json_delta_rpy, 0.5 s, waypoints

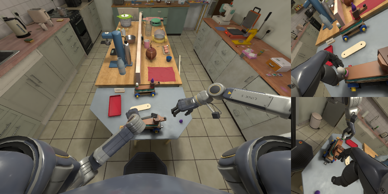R 369 -220 232, 0 1 -100, -1 100 1, 57, tips 15 11 125, 24 82 125, 7 83 125, -10 40 66, -22 39 59. L 371 60 159, 1 -1 -100, -95 -32 0, 15, tips 15 -32 124, 25 -61 125, 6 -63 124, -10 -42 56, -22 -42 51. Base. Head 0 54. Camera 106 -2 789, 58 0 -82, 0 -100 0

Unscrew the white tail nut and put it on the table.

{"right": {"position": {"x": -0.5, "y": 0.9, "z": 0.8}, "thumb": {"thumb_x": 0.0, "thumb_y": 0.1, "thumb_z": -0.9}, "index": {"index_x": 0.0, "index_y": 0.2, "index_z": 0.0}, "middle": {"middle_x": 0.0, "middle_y": -0.6, "middle_z": -0.1}, "ring": {"ring_x": 0.0, "ring_y": 0.1, "ring_z": -0.4}, "little": {"little_x": 0.1, "little_y": -0.4, "little_z": -0.4}}, "left": {"position": {"x": -4.0, "y": 2.0, "z": 0.0}, "rotation": {"roll": 0.7, "pitch": 0.4, "yaw": 10.2}, "grip": 0.00, "thumb": {"thumb_x": 3.8, "thumb_y": -25.3, "thumb_z": -10.2}, "index": {"index_x": -2.8, "index_y": 13.8, "index_z": -4.8}, "middle": {"middle_x": -0.5, "middle_y": 11.8, "middle_z": -5.3}, "ring": {"ring_x": 0.7, "ring_y": 0.5, "ring_z": 0.4}, "little": {"little_x": 0.7, "little_y": 0.8, "little_z": 0.4}}, "base": {"forward": -0.2, "left": -0.2, "turn_left": 0.0}, "head": {"pan": -0.1, "tilt": -0.1}}
